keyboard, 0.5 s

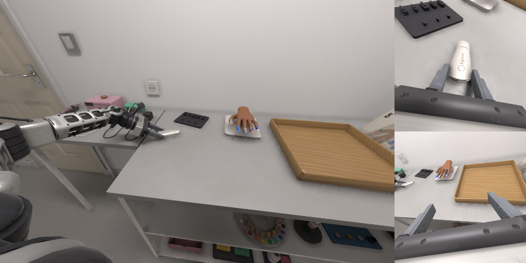R 418 142 85, -11 42 90, 99 0 13, 110. L -174 368 516, 79 58 20, 25 0 -97, 46. Base. Head 26 35. Camera 384, 0 57 82, 100 0 0

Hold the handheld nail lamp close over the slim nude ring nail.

L> r33 e2 x10
